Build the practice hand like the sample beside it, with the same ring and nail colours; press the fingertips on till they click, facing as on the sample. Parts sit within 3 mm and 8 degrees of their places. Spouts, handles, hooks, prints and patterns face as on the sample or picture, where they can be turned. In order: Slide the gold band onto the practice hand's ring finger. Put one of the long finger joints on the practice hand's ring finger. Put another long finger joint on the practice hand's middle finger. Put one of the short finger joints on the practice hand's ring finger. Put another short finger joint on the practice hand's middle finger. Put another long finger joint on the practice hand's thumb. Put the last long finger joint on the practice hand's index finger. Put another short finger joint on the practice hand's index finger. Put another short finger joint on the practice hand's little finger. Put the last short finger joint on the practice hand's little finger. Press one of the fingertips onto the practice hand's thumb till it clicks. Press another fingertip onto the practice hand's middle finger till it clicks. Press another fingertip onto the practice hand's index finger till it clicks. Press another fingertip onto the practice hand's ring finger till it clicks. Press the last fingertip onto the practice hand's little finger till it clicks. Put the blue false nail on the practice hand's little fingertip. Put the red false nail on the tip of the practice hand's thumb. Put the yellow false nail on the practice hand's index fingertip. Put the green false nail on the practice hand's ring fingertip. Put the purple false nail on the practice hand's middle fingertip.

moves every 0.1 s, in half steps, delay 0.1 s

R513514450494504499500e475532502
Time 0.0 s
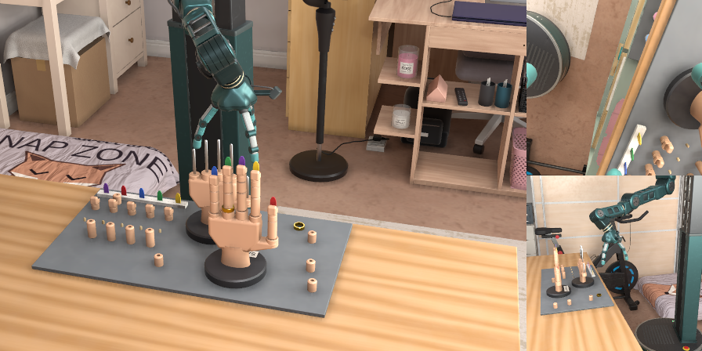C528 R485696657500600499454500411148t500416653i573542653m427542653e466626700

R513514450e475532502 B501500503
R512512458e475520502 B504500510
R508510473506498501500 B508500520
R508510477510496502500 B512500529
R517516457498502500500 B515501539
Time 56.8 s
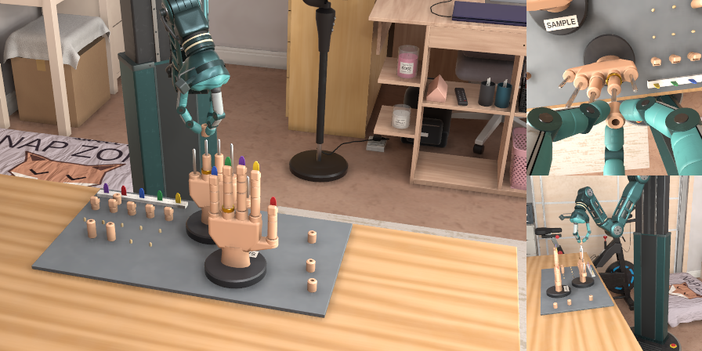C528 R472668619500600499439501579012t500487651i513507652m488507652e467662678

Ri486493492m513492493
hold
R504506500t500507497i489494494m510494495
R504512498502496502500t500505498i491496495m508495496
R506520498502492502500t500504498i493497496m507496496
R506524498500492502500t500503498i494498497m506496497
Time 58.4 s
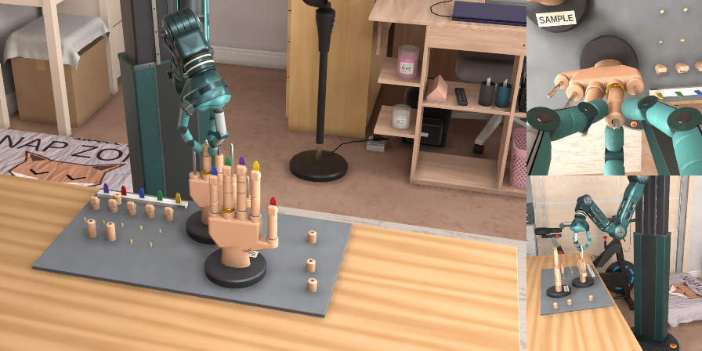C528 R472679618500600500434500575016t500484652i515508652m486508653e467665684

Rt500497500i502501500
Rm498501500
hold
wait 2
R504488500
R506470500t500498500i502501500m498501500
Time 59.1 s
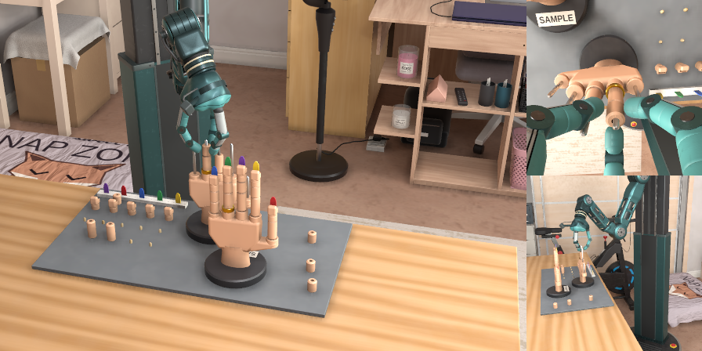C528 R472679618500600500434500575023t500480652i517510652m483510653e467665684

R514452498
R526442496500498502500t500498500
R554452491500494502500
R582474483502490500500
R596508481502488500500
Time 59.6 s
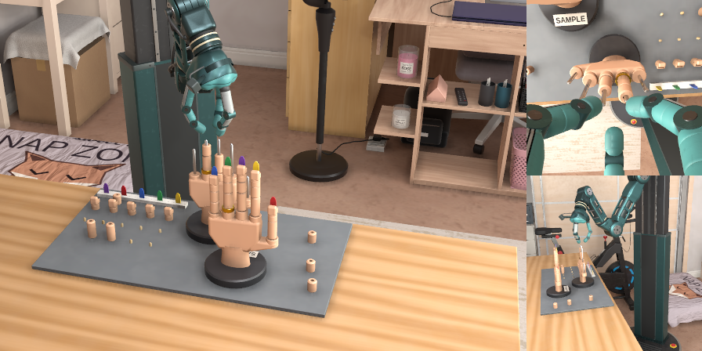C528 R478666617500600499432500574027t500478652i519511652m481511653e470660675

R596540481500488500500
R588564483500490500500
R576578485500490500500
R570584487498490500500
R568586487498490500500
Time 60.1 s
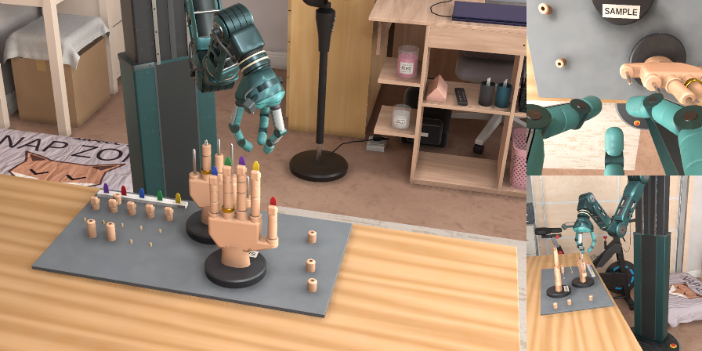C528 R501677612499600501425499566027t500478652i519511652m481511653e480660677

R570588487498490500500
R570588485500492498500
R568586485500492498500
R564584487498492498500
R552584491498494500500
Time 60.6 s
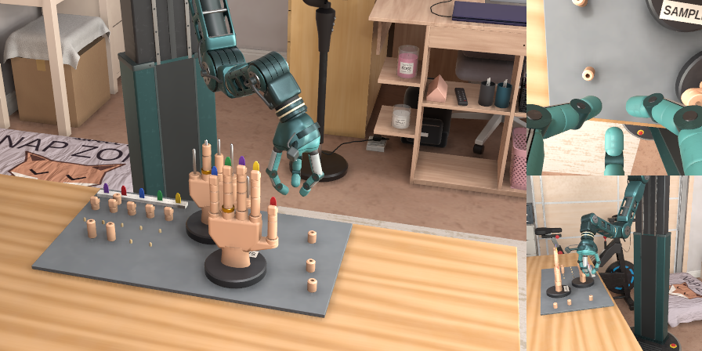C528 R519699609499600501419499559027t500478652i519511652m481511653e485660679

R536578492498496500500
R520558494498498498500
R506536498
R502518500
hold
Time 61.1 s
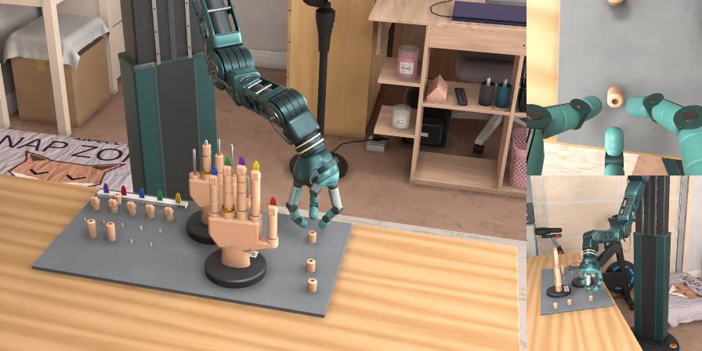C528 R528716607499600500417499556027t500478652i519511652m481511653e489659679

hold
hold
hold
hold
R500504502
hold
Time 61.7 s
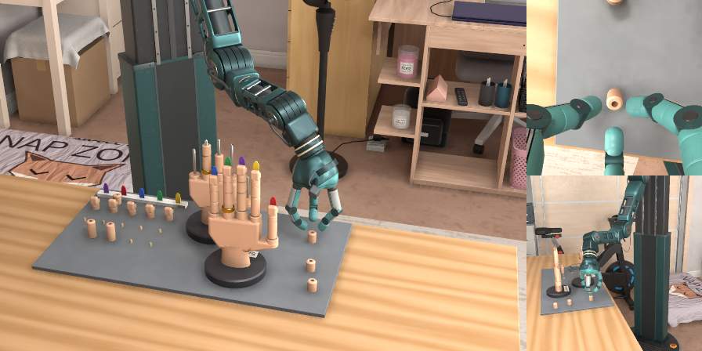C528 R527716607500600500417500556027t500478652i519511652m481511653e488659679

hold
hold
R504518500
R504532498
R504534500
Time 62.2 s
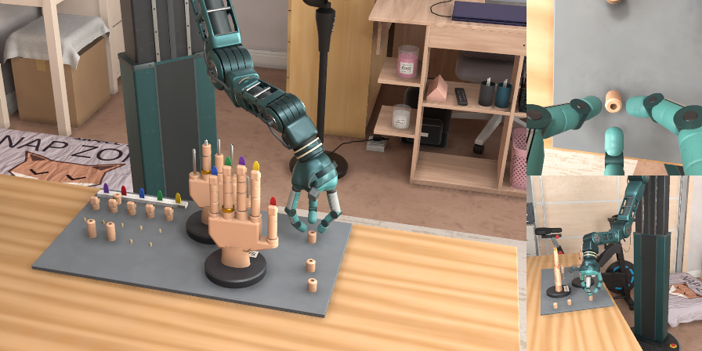C528 R527719607500600500417500556027t500478652i519511652m481511653e488659679

R504526500
R502516502
hold
R502502502
Rt500502500i498499500m503498500
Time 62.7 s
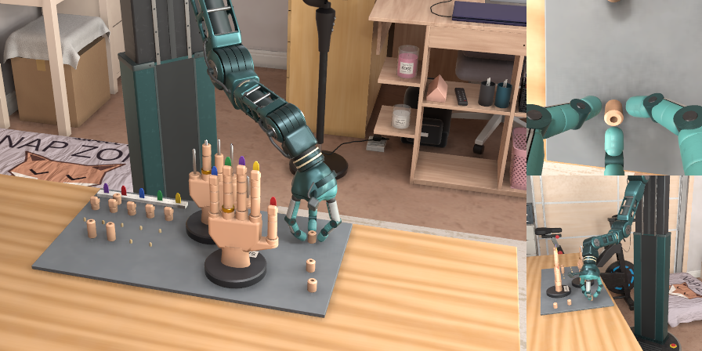C528 R527723607500600500417500556027t500478652i519511652m481511653e488659678

Rt500504500i496498500m505497500
Rt500504500
Rt500504500i496498500m505497500
Rt500504500i496498500
Rt500501500i499499500m502499499
Rt500504498i494497497m507496496
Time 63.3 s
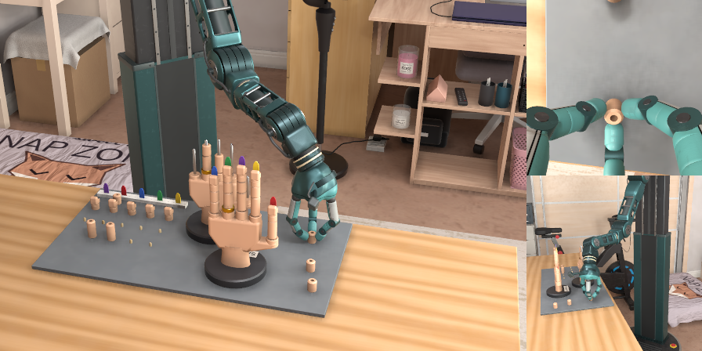C528 R527723607500600500417500556016t500483652i514508652m487508653e488659678

Rt500508496i489494494m512493493
Rt500511495i486492492m514492492
hold
Rt500510495
Ri488493493
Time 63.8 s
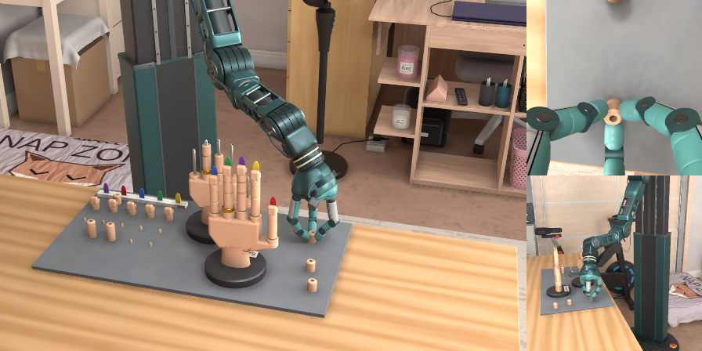C528 R527723607500600500417500556012t500485652i512507651m488507652e488659678

hold
hold
R504494502
R502482502
R500466502
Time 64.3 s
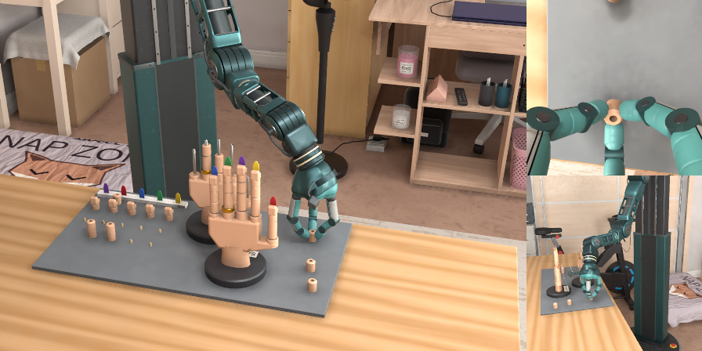C528 R527722607500600500417500556012t500485652i512507651m488507652e488659678

R494450506
R480438512502502500500
R466432518502506500500
R456426523502508502500
R452420527502506502500
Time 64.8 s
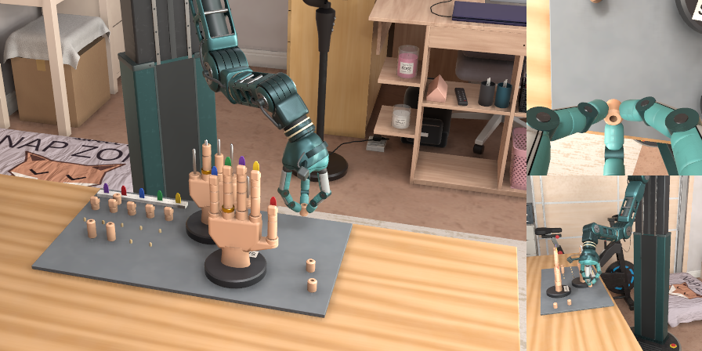C528 R521705609500600500419500558012t500485652i512507651m488507652e486661681

R450418529500506502500
R448418529500508502500
R448418527502508502500
R448418525502508502500
R442422521502510502500
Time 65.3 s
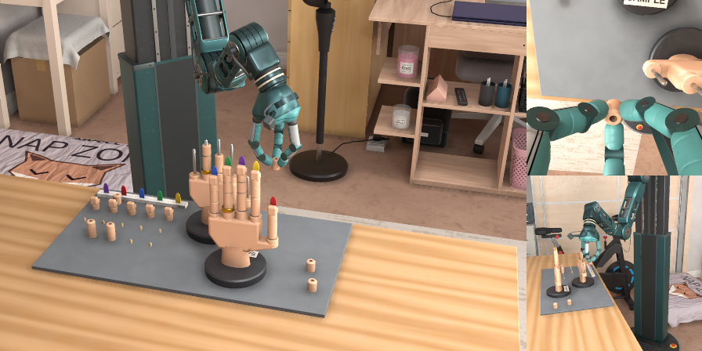C528 R506682617500600499423501564012t500485652i512507651m488507652e481663683

R434430515502512502500
R422444503502510502500
R414460493502508502500
R426478487502506502500
R444492487502506500500
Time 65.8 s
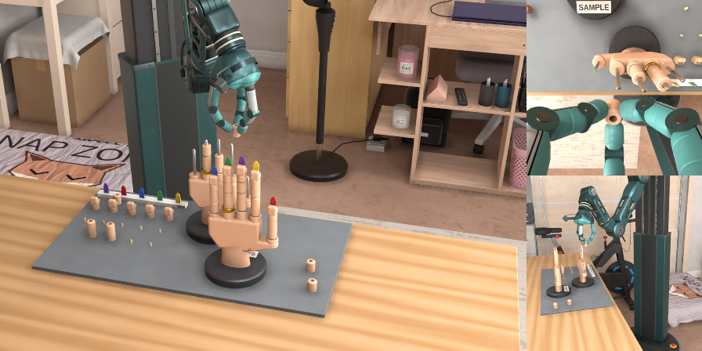C528 R485667618500600500429500571012t500485652i512507651m488507652e474661676

R470500492
R492502496
hold
R506502500500500502500
hold
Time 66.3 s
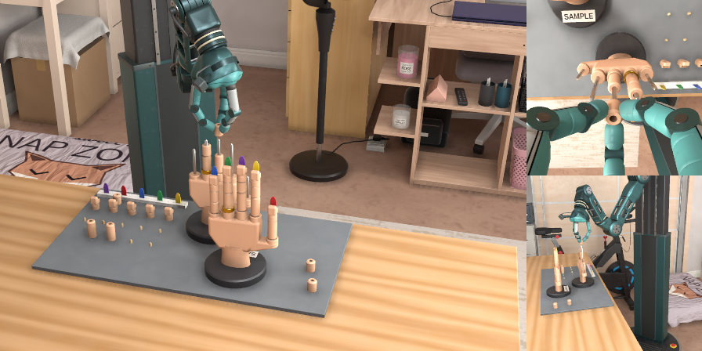C528 R479666617500600501431500572012t500485652i512507651m488507652e470660674

hold
hold
Rt500510495i488492493m512492493
hold
R508502500
hold
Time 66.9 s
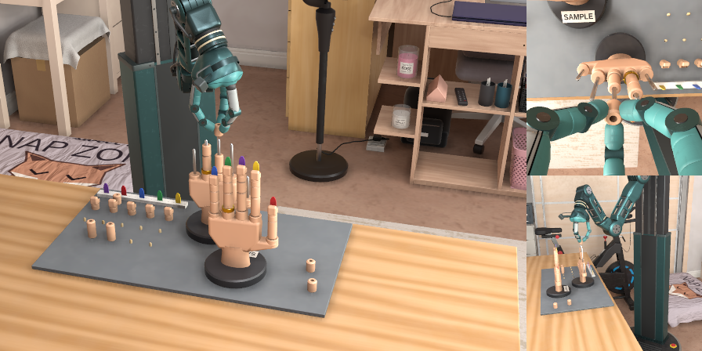C528 R479666617500600501431500572012t500485652i512507651m488507652e470659674

hold
hold
R502512504t500508496i491494495m509493495
R502520504498498502500t500506497i493495496m506495496
R502526504498496502500t500505498i495496497m505496497
R504528504500494500500t500504498i496496498m504496498
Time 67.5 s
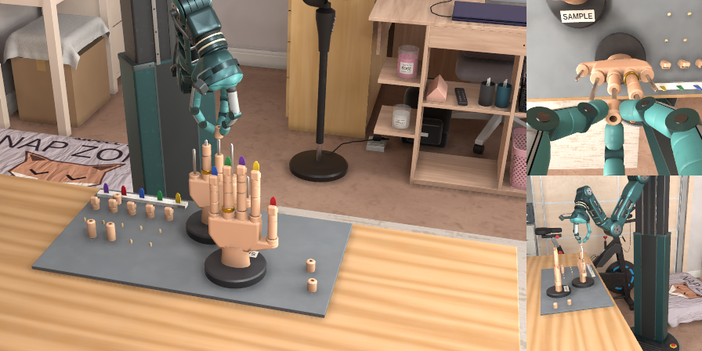C528 R478668617500600500430500572013t500485652i513507651m488507652e470660676

R504532500500486500500t500503498i497497498m503496498
R504534500500480500500i497497498m503497498
R504530500500482500500t500503499i498497499m502497499
R504522500500484500500t500502499i498498499m502498499
R504514502t500501500i499499500m501499500
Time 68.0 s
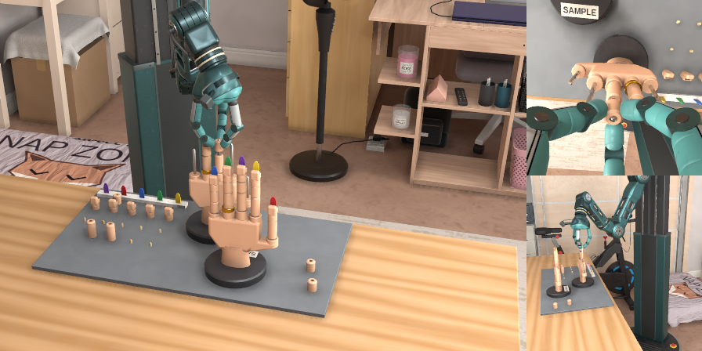C528 R478675617500600500422500562014t500484651i513508652m488507652e468663680

Rt500499500i500500499m500500499
Rt500499500i501501500m499501500
Rt500498500i502501500m498501500
hold
hold
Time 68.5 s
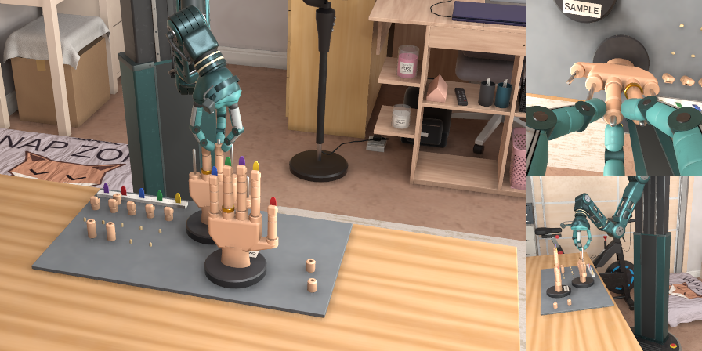C528 R478677617500600500419501559017t500482652i515508652m486508652e468663680

hold
hold
hold
R504488500500502502500i501501500
R504472500500506502500t500498500i502501500m498501500
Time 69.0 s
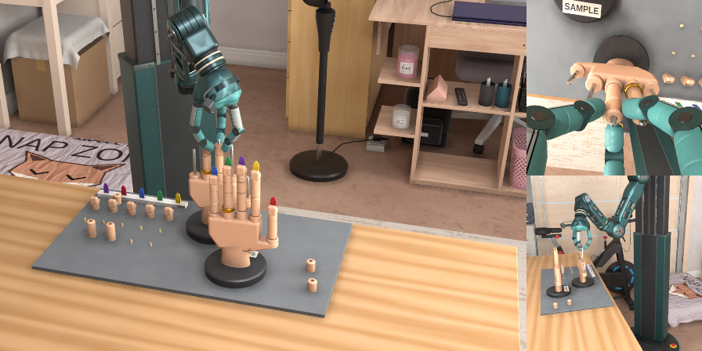C528 R478677617500600500419501559019t500481652i515509652m485509652e468663680

R496462498500516502500i503502500m496502500
R482462496500524500500t500498500
R458478493500520500500t500498500m497502500
R440498489502506502500
R438518489502492502500
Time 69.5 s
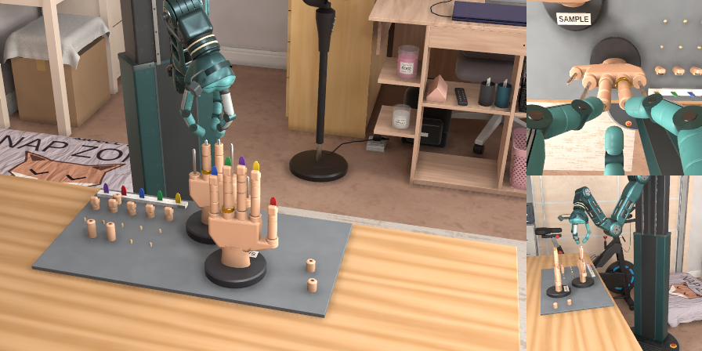C528 R473668616500600499429501570026t500479652i518511652m482511652e467660675

R442532489500482500500
R448540491500476500500i501500501
R454542493500474502500t500500501
R456542493500472502500
R454544491500472500500
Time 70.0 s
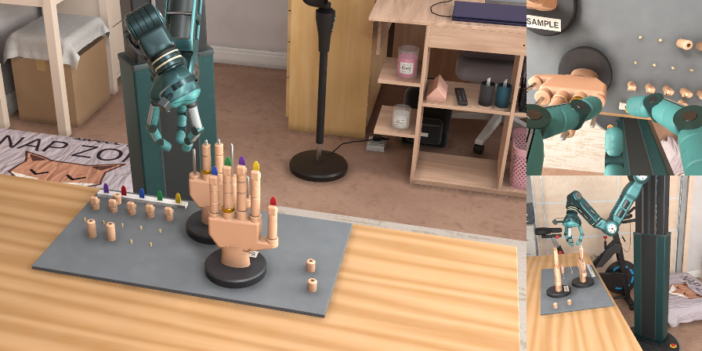C528 R457676613500600500418500558028t500478652i519511653m481511652e458661676

R444550489500478500500
R432558489500484502500
R424566489500488502500
R422568487500488502500
R426564487500488502500
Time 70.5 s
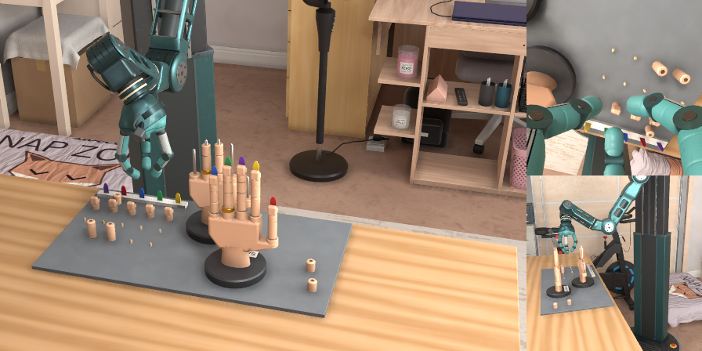C528 R439690610500600500409500541028t500478653i519511653m481511652e450660677

R434560491500488502500
R448558491498490502500
R462554492496494502500
R482540496
R496526502
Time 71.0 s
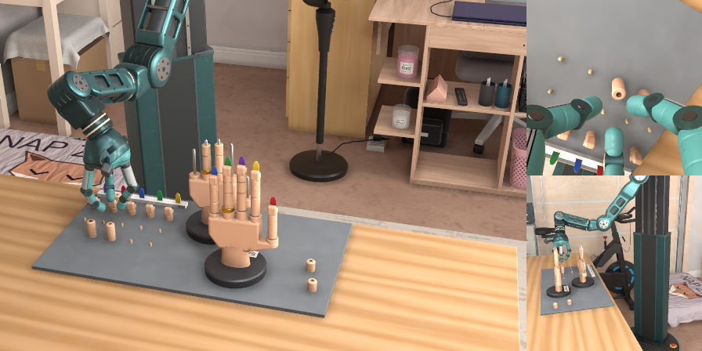C528 R422707606499600500405499533028t500478653i519511653m481511652e442655674

R504510500
hold
hold
hold
hold
hold
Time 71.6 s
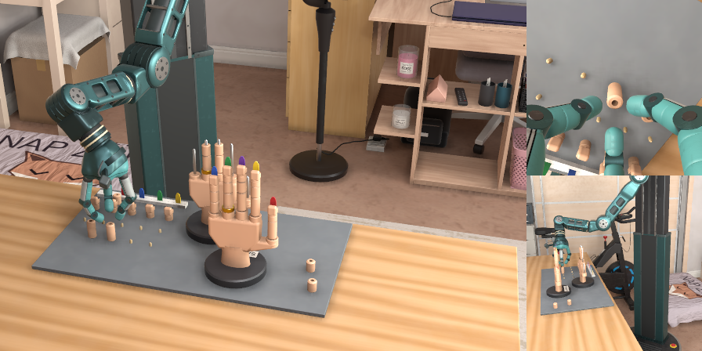C528 R421712607500600501405499533028t500478653i519511653m481511652e441655674

R498486494
hold
R498486494494500504500
hold
hold
hold
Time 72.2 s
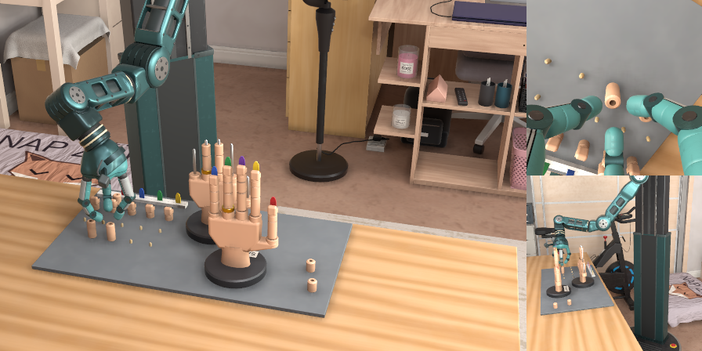C528 R421711607499600500405499533028t500478653i519511653m481511652e441655674

R502506494
R502524494494500502500
R502524494
R500514494494500502500
hold
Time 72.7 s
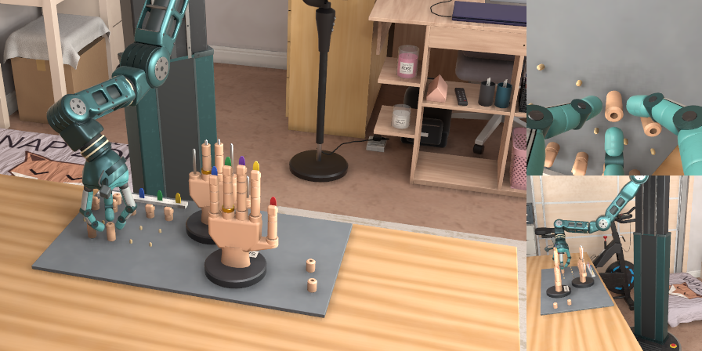C528 R421718607500600500405500533028t500478653i519511653m481511652e441655674

R498488492
hold
Rt500506500i495497500m504498500
hold
Rt500506500i495497500m504498500
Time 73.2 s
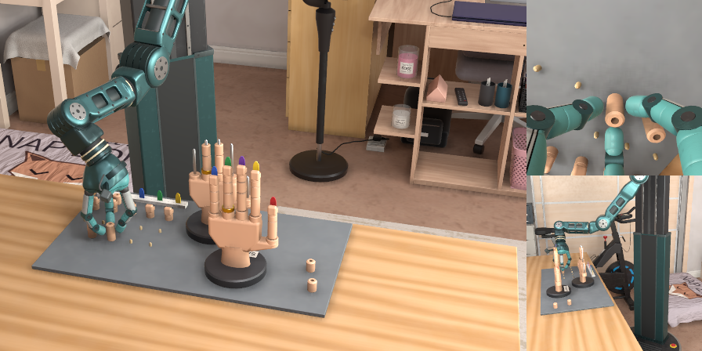C528 R421720607500600501405500533023t500481653i517510653m482510653e441655674

Rt500504500i496497500m504497500
Rt500503499i496498498m503498499
Rt500507497i491495495m508495496
Rt500508496i490494494m509495495
hold
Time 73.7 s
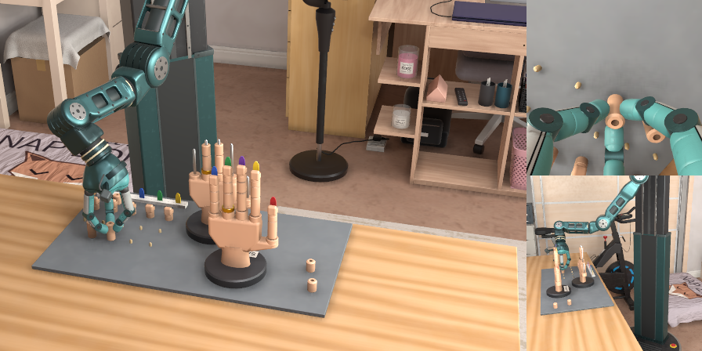C528 R421720607500600501405500533013t500486652i513507652m486508652e441655674

Rt500508496i490494495m510494495
hold
hold
R498472492
R502462492
R516452494496500502500
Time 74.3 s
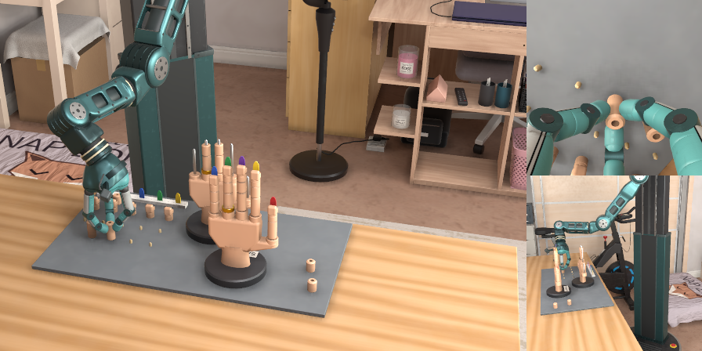C528 R421719607500600500405500532012t500487652i512507652m486508652e441655674

R536444496
R562438497498500502500
R580430493i489494494m511494494
R588426491t500509495i488493493m512493493
R590430493t500510495i486492492m514492492
